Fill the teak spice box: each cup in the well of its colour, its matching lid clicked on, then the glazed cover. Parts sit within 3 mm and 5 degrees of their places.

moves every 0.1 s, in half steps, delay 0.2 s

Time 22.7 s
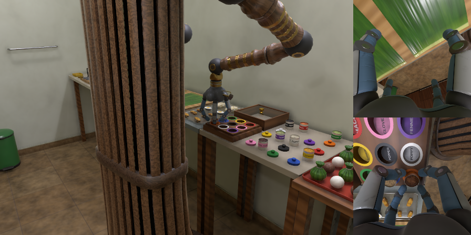C520 R549624605500600500401500516053t500464679i536500679m500536678r464500679e620522536 L460602741500600500571500430195t500610679i610500679m500390679r390500679e506515648

R550478450
R565486433e551478436
R575490425e555474426
R577492425e551476420
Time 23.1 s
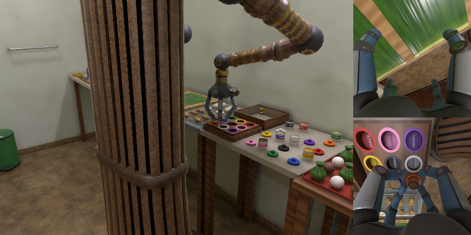C520 R559618595500600500401500516053t500463679i537500679m500536678r463500679e630517525 L460602741500600500571500430195t500610679i610500679m500390679r390500679e506515648

R575494425e547474418
R575494425
R575496423
R575498423
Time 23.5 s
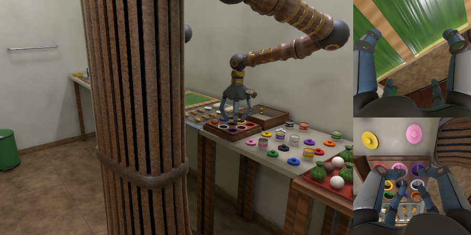C520 R574617581499600501401499516053t500463679i537500679m500536678r463500679e639512510 L460601741500600500571500430195t500610679i610500679m500390679r390500679e506515648

R577498423
R577500423
R575500423e520458417
R577500425
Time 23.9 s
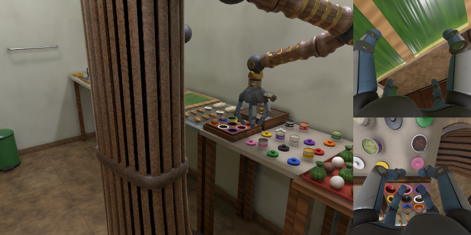C520 R591617565499600501401499516053t500463679i537500679m500536678r463500679e647506489 L460602741500600500571500430195t500610679i610500679m500390679r390500679e506515648

R577500425
R575502425
R575502425
R575504423
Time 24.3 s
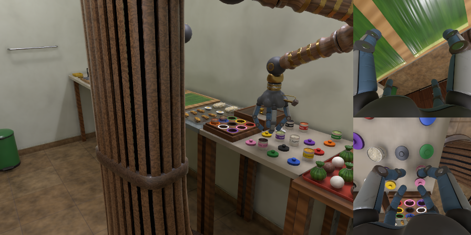C520 R608617548499600500401499516053t500463679i537500679m500536678r463500679e650498469 L460601741500600500571500430195t500610679i610500679m500390679r390500679e506515648

R575504425
R575506425
R573506427e492466450
R567510433e490476452
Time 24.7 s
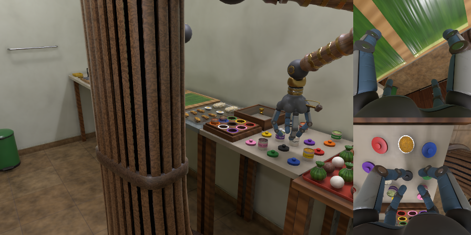C520 R624618532499600500401499516053t500463679i537500679m500536678r463500679e649490450 L460601740500600500571500430195t500610679i610500679m500390679r390500679e506515648

R552510450500500498500e486500455
R533510465e482524457
R515506481e489522478
Re498510498
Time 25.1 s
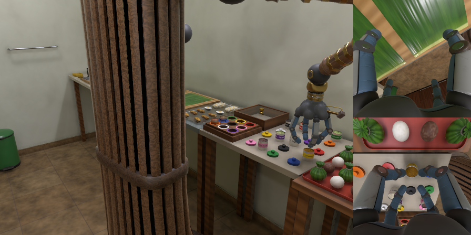C520 R638620519500600500401500516053t500463679i537500679m500536678r463500679e646485438 L460601740500600500571500430195t500610679i610500679m500390679r390500679e506515648

hold
hold
hold
hold
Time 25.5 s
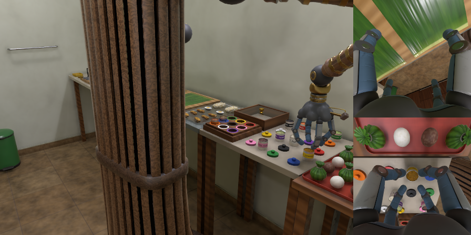C520 R639621517500600500401500516053t500463679i537500679m500536678r463500679e644488434 L460601740500600500571500430195t500610679i610500679m500390679r390500679e506515648

R496500500
hold
hold
hold
R498516500
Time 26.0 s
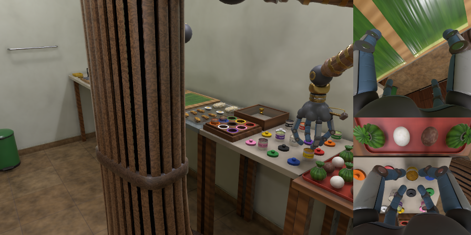C520 R639621518500600500401500516053t500463679i537500679m500536678r463500679e645488434 L460601740500600500571500430195t500610679i610500679m500390679r390500679e506515648

R496532500
R496536500
R500532498t500502500i498500500m500498500r503500500
R498524498t500504500i495500500m500496500r505500500
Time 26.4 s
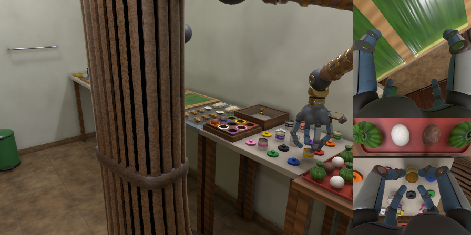C520 R638626518500600500401500516053t500463679i537500679m500536678r463500679e644491435 L460601740500600500571500430195t500610679i610500679m500390679r390500679e506515648

R498514498
R498506498t500504500i495500500m500496500r505500500
R498502498t500504500i495500500m500496500r505500500
Rt500504500i495500500m500496500r505500500
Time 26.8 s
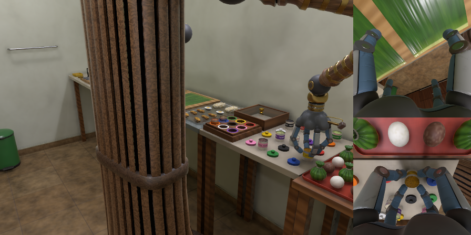C520 R638631518500600500401500516045t500467678i532500679m500532678r468500679e644495436 L460601740500600500571500430195t500610679i610500679m500390679r390500679e506515648

R498500500t500504500i495500500m500496500r505500500
Rt500500499i498500499m500499500r502500499
Rt500505498i491500496m500492497r509500496
R498498500t500510495i483500491m500485492r517500491
R496486502t500514494i478501489m500480490r521500489
